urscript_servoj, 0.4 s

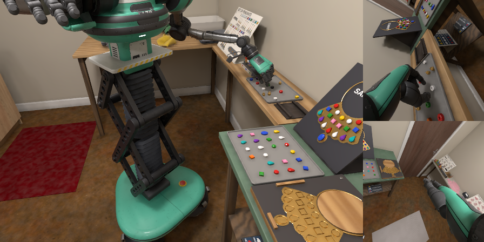R joints 66 111 -33 127 103 -76 25, 342 -377 1263, 0 0 -100, 100 0 0, 30, tips 55 104 74, 27 143 97, 5 153 102, -18 145 97, -40 123 85. L joints -38 26 34 113 48 -44 -51, 305 502 843, 16 40 -90, -93 38 1, 12, tips 15 -28 125, 15 -66 126, 6 -43 74, -10 -40 66, -21 -39 60. Torso joints 352. Base. Camera 799 -507 1334, -62 57 -55, 70 72 -4
servoj([1.1526, 1.9322, -0.5806, 2.2119, 1.7902, -1.3203, 0.4309]) # right
rq_move(177) # right
set_thumb([0.055, 0.104, 0.074]) # right
set_index([0.027, 0.143, 0.097]) # right
set_middle([0.005, 0.153, 0.102]) # right
set_ring([-0.018, 0.145, 0.097]) # right
set_little([-0.040, 0.123, 0.085]) # right
servoj([-0.6643, 0.4591, 0.5869, 1.9734, 0.8421, -0.7710, -0.8909]) # left
rq_move(223) # left
set_thumb([0.015, -0.028, 0.125]) # left
set_index([0.015, -0.066, 0.126]) # left
set_middle([0.006, -0.043, 0.074]) # left
set_ring([-0.010, -0.040, 0.066]) # left
set_little([-0.021, -0.039, 0.060]) # left
set_torso([0.352])
set_base([0.000, 0.000, 0.0000])

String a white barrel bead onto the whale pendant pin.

servoj([1.1529, 1.9336, -0.5830, 2.2133, 1.7899, -1.3181, 0.4309]) # right
set_middle([0.005, 0.153, 0.101]) # right
set_ring([-0.018, 0.144, 0.098]) # right
servoj([-0.6473, 0.4452, 0.5713, 1.9488, 0.8327, -0.7670, -0.9100]) # left
set_thumb([0.015, -0.027, 0.125]) # left
set_index([0.015, -0.067, 0.126]) # left
set_ring([-0.010, -0.040, 0.065]) # left
set_base([0.000, 0.000, -0.0005])
